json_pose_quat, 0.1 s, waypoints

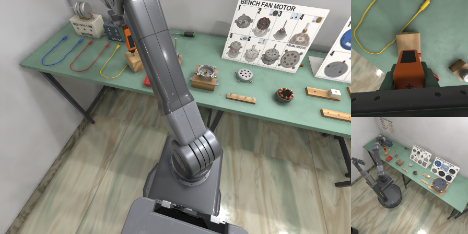R 534 430 999, -1 -1 -100, 76 -65 0, 42. Base. Camera -103 20 1432, 50 13 -86, 26 -97 0
{"arm": {"position": [0.534, 0.430, 0.999], "rotation": [0.001, 0.907, 0.421, -0.004], "gripper": 0.042}, "base": [0.000, 0.000, 0.000]}

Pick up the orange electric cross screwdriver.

{"arm": {"position": [0.535, 0.429, 1.025], "rotation": [0.000, 0.907, 0.421, -0.002], "gripper": 0.032}, "base": [0.000, 0.000, -0.001]}
